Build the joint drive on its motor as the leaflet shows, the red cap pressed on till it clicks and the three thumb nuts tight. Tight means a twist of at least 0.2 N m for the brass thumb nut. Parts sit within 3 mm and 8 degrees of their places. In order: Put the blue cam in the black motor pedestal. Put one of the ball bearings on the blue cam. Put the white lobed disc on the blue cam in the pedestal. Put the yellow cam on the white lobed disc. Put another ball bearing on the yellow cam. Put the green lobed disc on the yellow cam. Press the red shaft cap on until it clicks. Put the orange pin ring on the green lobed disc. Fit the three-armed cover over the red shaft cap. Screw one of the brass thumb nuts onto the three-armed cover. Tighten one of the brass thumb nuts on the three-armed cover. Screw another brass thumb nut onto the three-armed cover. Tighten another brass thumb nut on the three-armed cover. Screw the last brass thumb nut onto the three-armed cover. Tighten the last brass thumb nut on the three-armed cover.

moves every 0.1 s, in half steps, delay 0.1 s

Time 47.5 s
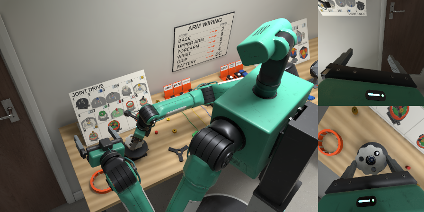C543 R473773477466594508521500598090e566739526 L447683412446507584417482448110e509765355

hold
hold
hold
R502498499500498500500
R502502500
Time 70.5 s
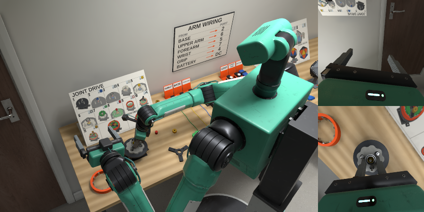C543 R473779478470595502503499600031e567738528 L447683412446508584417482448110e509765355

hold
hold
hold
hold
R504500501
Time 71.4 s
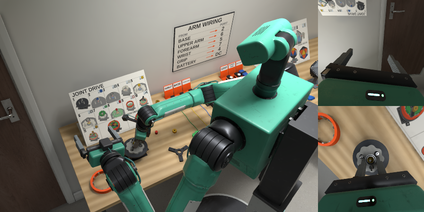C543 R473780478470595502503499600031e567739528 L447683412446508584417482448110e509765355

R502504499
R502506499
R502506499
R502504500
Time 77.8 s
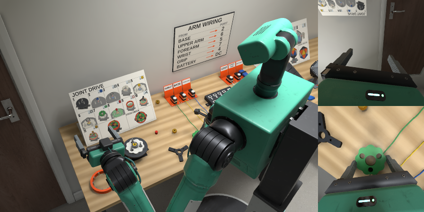C543 R560798505471595507521499598090e652743555 L447683412446508584417482448110e509765355

hold
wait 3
R500474500
R492444498500496500500e479486518
R464418495500492500500e441488523
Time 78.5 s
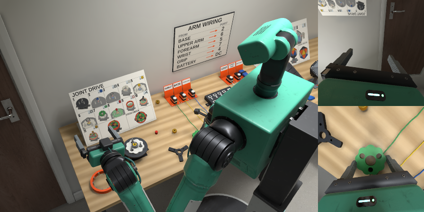C543 R560794505471595507521499598090e650742557 L447683412446508584417482448110e509765355

R434408490500492500500e406498516
R419416476500490500500e386506505
R416436463500488500500e379508491
R403458458502488500500
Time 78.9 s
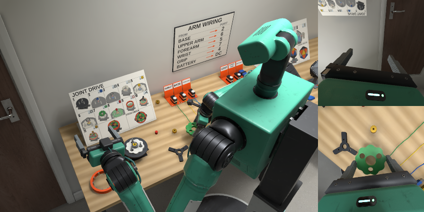C543 R545777502471595505514500599090e627742558 L447683412446508584417482448110e509765355

R388476461502486500500
R382486461500486500500
R379488463500486502500
R379490463500486502500
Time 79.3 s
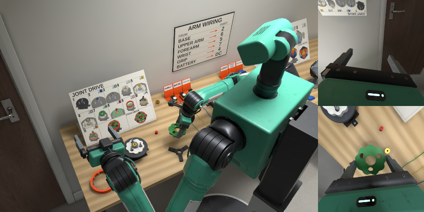C543 R520772493471596502504499600090e600742551 L447683412446508584417482448110e509765355

R380490461500488502500
R380492461500488502500
R381494463500488502500
R387498466501488504500
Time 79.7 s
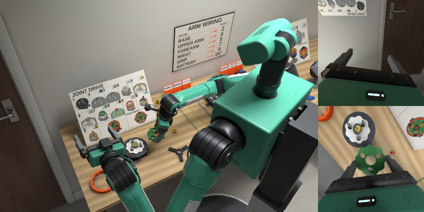C543 R493770484472596499494499600090e577737540 L447683412446508584417482448110e509765355

R402502470501490504500
R431512479500492502500
R462520489500494502500
R486516497
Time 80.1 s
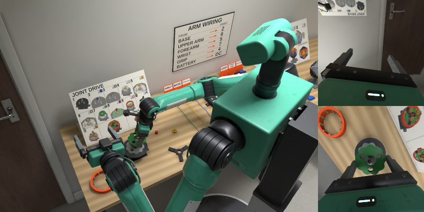C543 R474772478471596497486499599090e566734531 L447684412446508584417482448110e509765355

R500504502
hold
hold
R502500500
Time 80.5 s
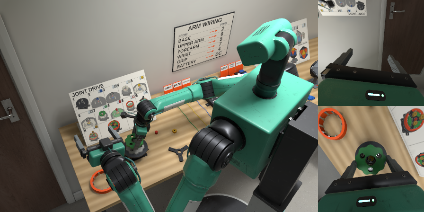C543 R473773478470596497486499599090e566734531 L447683412446508584417482448110e509765355

R502502500500498500500
R502506500500496500500
R502508500
R502508500
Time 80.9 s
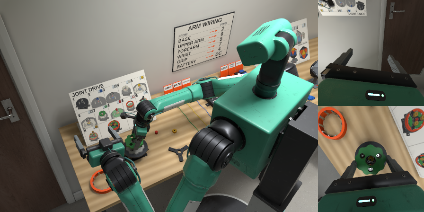C543 R472775478471596496484499599090e566734531 L447683412446507584417482448110e509765355

R504508501
R504508499
R502510500
R502510500
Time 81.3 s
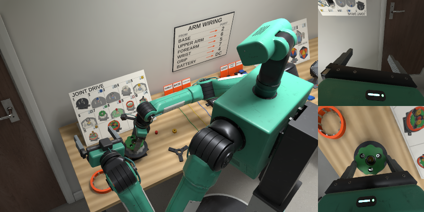C543 R472777478471596497484499599090e566735531 L447683412446507584417482448110e509765355

R502508499
R504506501
R504504501
R502504500
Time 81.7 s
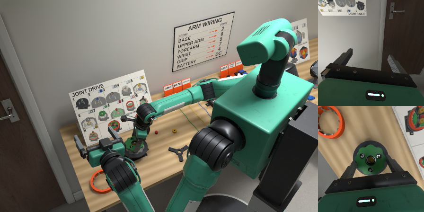C543 R473779478471596497484499599090e567736530 L447683412446507584417482448110e509765355

R502504499
R502506499
R502508500
R504508501
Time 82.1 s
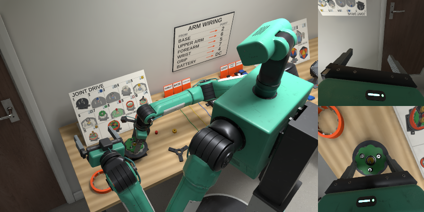C543 R472781478471596497484499599090e567736530 L447683412446507584417482448110e509765355

R504504501
hold
hold
R502502500500498500511
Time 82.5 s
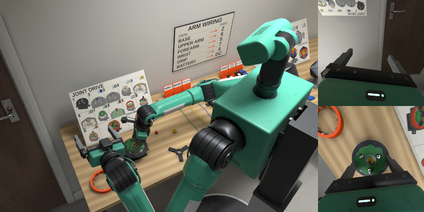C543 R472781478471596496484499599090e567737530 L447683412446507584417482448110e509765355

R502500500
R502500500502500500500
hold
hold
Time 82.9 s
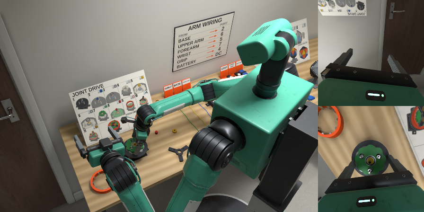C543 R472782478471596496483499599101e567737530 L447683412446507584417482448110e509765355

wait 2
R502484500
R502468500
R502458499
R504458499
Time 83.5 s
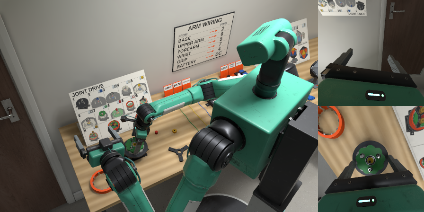C543 R472777478471596496484499599101e566735531 L447683412446508584417482448110e509765355

R504474501
R502490500
hold
hold
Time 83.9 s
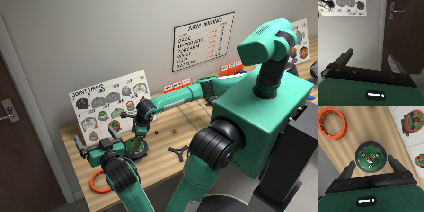C543 R472773478471596496484499599101e565733532 L447683412446507584417482448110e509765355

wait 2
R504498499
hold
R504498501
hold
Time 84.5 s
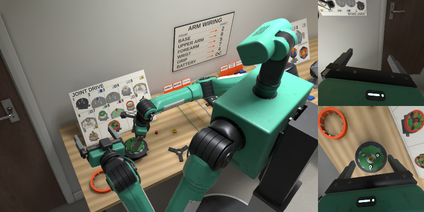C543 R473773478471596496484499599101e565733532 L447683412446507584417482448110e509765355

hold
R518488519500506502460
R537480544500514502460e534510531
R561490572500520502460
R578504593500522502460
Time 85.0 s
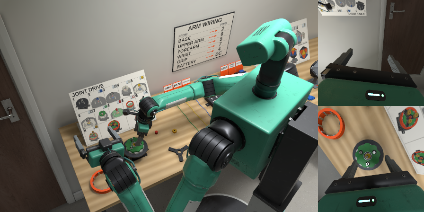C543 R480771487469595499493499600055e573735539 L447683412446507584417482448110e509765355

R582520602500524502500
R581538598500524502500
R567562580500524502500
R550578557500522502500
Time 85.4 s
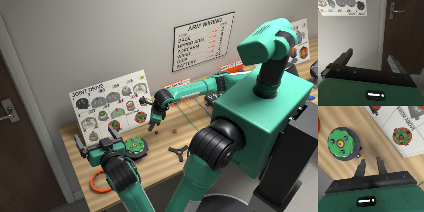C543 R495777506468595503509499600034e594740550 L447683412446507584417482448110e509765355

R529574532500520502500
R513556513500516502500
R505530503
R504508501502502500500
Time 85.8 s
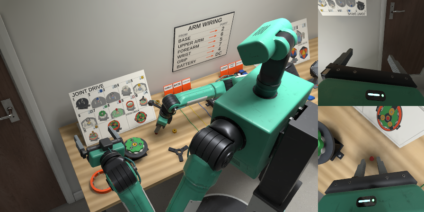C543 R500792512467594507522500598034e601745549 L447683412446508584417482448110e509765355

hold
hold
R502508500
R500518500500500502500
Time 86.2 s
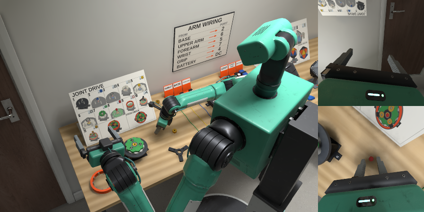C543 R500792512467594508522500598034e602746549 L447683412446507584417482448110e509765355

R502522500
R502518500
R502510500
R502504500
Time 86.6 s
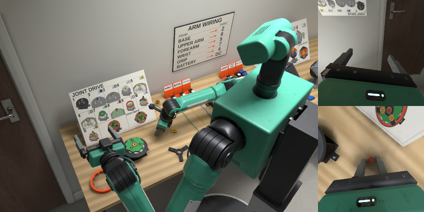C543 R500797512467594508522500598034e602747548 L447683412446508584417482448110e509765355

R502502500
hold
hold
hold
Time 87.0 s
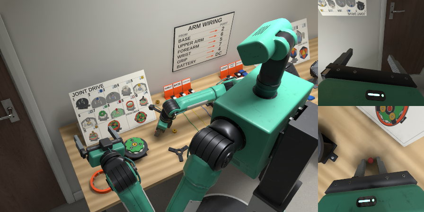C543 R500798512467594508522500598034e603747548 L447683412446507584417482448110e509765355

R502498499500500500466
R502496499
hold
hold
hold
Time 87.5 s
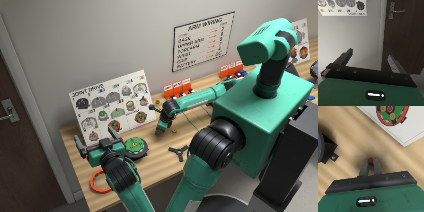C543 R500797512467594508522500598015e602747548 L447683412446507584417482448110e509765355

hold
R500474500
R499446498500496500500
R491420486500492500500
R479406468500490500500
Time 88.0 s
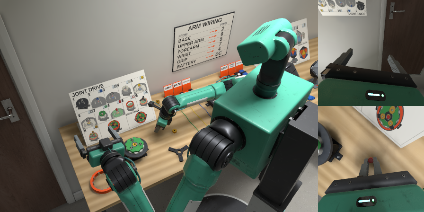C543 R498784510466594506518500598015e600744550 L447683412446507584417482448110e509765355

R462412445500490500500
R446428427500488500500
R437450413500488500500
R432470407500488500500
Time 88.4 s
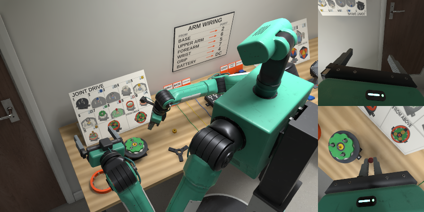C543 R487771496466594504511500599015e582738544 L447683412446508584417482448110e509765355

R435484410500490502500
R443494420500490502500
R462508445500492502500
R480518471500494502500e483508469
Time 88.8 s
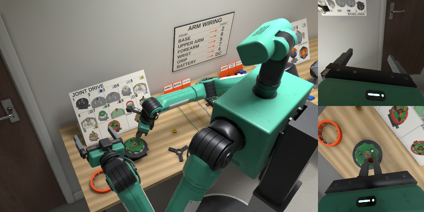C543 R474771479466594501503500600015e568736532 L447683412446508584417482448110e509765355

R495514488
hold
hold
hold
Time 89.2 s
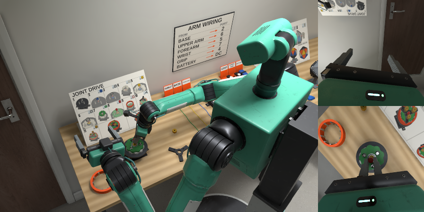C543 R473773477465594501502500600015e568737530 L447683412446507584417482448110e509765355

hold
R502502500
R502504500
R502506499
R502508499
R502506500
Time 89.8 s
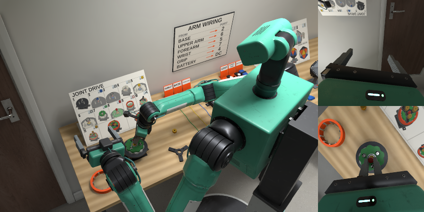C543 R473774477466594501502500600015e568738530 L447683412446508584417482448110e509765355

R502504500
R504504501
R504506501
R502506500
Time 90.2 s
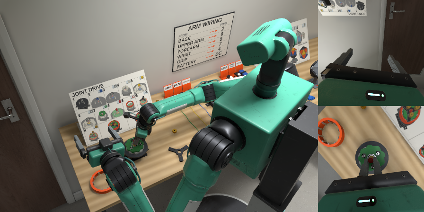C543 R473776477465594501502500600015e568738530 L447683412446508584417482448110e509765355

R502510500
R502510499
R504508499
R504504501
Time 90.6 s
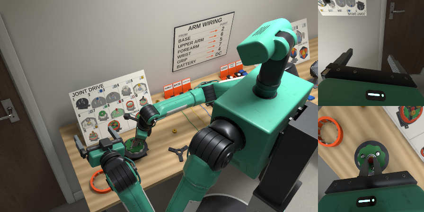C543 R473778477466594501502500600015e569739529 L447683412446508584417482448110e509765355

hold
hold
R502506500
R502508500
R502512500500500498500
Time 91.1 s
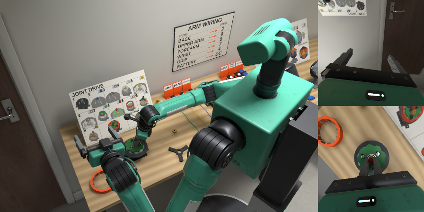C543 R473778477465594501502500600015e569739529 L447683412446507584417482448110e509765355

R504514501
R504514501
R504512501
R504504501
R504496501
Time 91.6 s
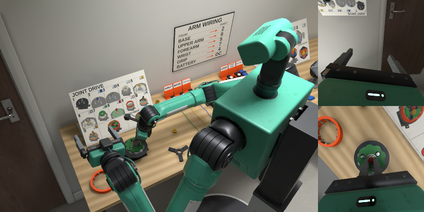C543 R473778477465594501502500600015e569739529 L447683412446507584417482448110e509765355

R504494499
hold
hold
R504496501500500500510
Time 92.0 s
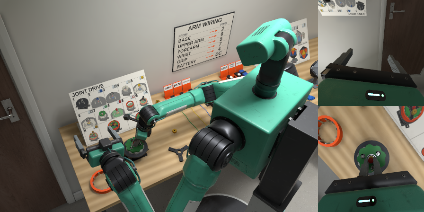C543 R473778477466594501502500600015e568739529 L447683412446508584417482448110e509765355

R502498500500500500508
hold
hold
hold
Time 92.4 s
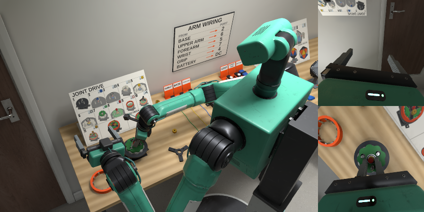C543 R473778477466594501502500600023e568739529 L447683412446507584417482448110e509765355

hold
R504476499 L501524504495500488460
R508456502500502500500 L495554511488498474460
R522456518500506500500 L484584517482496465462
R544466538500512500500 L472608520479494460500
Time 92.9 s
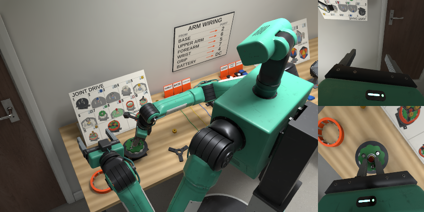C543 R475772479466594502504500600023e568737531 L444695414447523582415492448064e512764351

R570474560500516498500 L472620524475492457500
R587480575500516498500e570514558 L479622528474488455500e500492482
R598484581499518498500 L493624529473484452500e493492488
R599488584499522498500 L507624529469482449500e488490489
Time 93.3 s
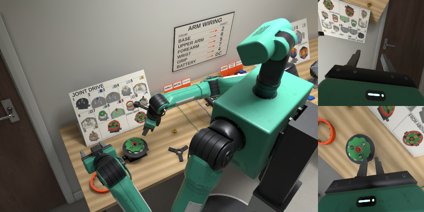C543 R490767492467594505515500599023e583739544 L439719419453551572419508442064e513763348

R599490584500524498500 L512626528467480451500e479488495
R599490584500524498500 L508624527466476453500e469490507
R600492582500524498500 L500622527466474455500e455484508
R599492584500524498500 L493622527465474457500e437466495
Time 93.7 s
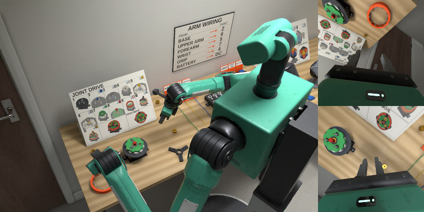C543 R514765512469594511534500594023e605740555 L440751426470584546439520424064e507760348

R599492584500524500500 L491622527464474462500e428456491
R599490584500524500500 L490622524465474467500e425456502
R599492584500522500500 L490614522468474472500e429464520
R599494584502522500500 L491602518469476474500e441480539
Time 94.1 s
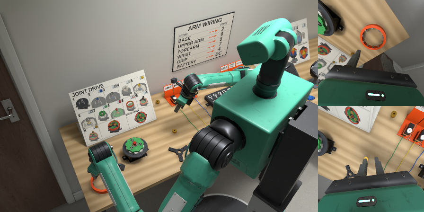C543 R532763528471594516548500588023e630736563 L438775431487597520458513410064e492752348

R592498578502520500500 L497578514472480479500e454488544
R582502567500518500500 L500552508477482484500e462488538
R562508550500516500500 L500522502488490491500e476492521
R540514532502512500500 L500504500
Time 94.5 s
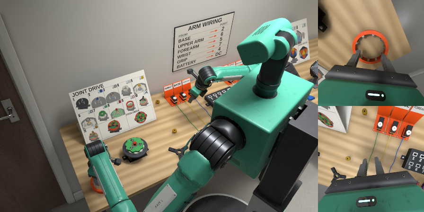C543 R551763545473594520561500579023e653729566 L437791434500600500473500404064e484749355

R519510515502506500500
hold
hold
hold
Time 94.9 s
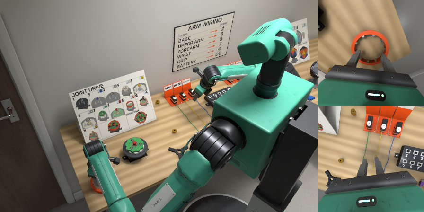C543 R554765548474594522564500577023e656728565 L436791434501600500473500404064e484749356

hold
hold
R501500496 L504496499
hold
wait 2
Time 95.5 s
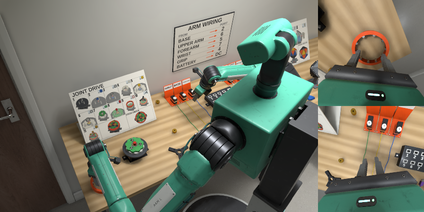C543 R554765547474594522564500577023e656728565 L437791434500600500473500404064e484749355

L504500499e497494497
L507504498500502500500e492488492
L507508498500504500500e492486490
L507512498e494490490
L507514498
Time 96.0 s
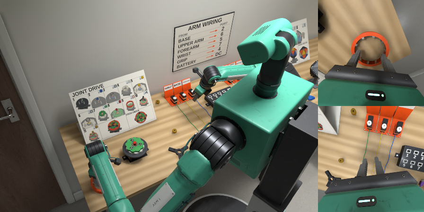C543 R554765547474594522564500577023e656728565 L438792434500600500471500404064e482747353

L502514499
L502510500
L502506499
hold
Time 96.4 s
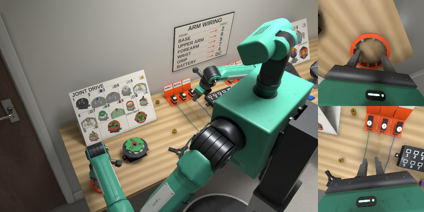C543 R554765547474594522564500577023e656728565 L438795434501600500471500404064e483747353

hold
hold
L502498500502502500540
L501498502502502500540
L502498500500500500538
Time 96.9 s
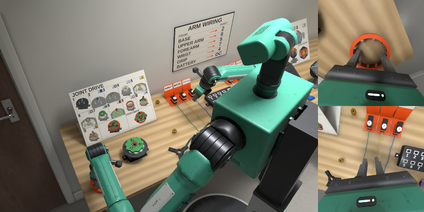C543 R554765547474594522564500577023e656728565 L438796434501600501470501405081e483747353

hold
hold
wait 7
L502474500
L505446503500502500500
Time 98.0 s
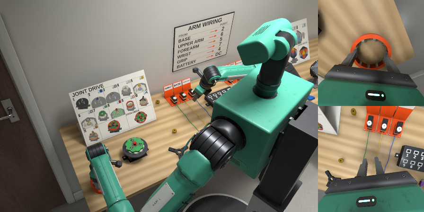C543 R554765547474594522564500577023e656728565 L438795434501600500470501404083e482747353

L511416513500506500500e468470505
L522402528500506500500e448446504
L538404546500506500500e433430515
L554416565500506500500e432434533
